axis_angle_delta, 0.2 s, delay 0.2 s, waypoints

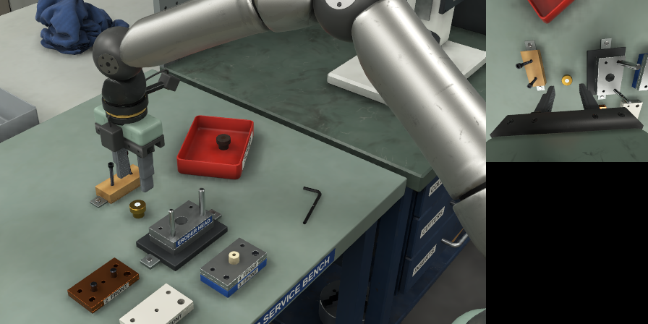R 676 14 83, 0 -1 -100, -100 1 0, 48. Camera -35 583 741, 53 -63 -58, -77 -64 0

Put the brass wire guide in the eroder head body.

position: 0.0 0.1 -1.7; rotation: 0.89 -0.05 0.45 0.3
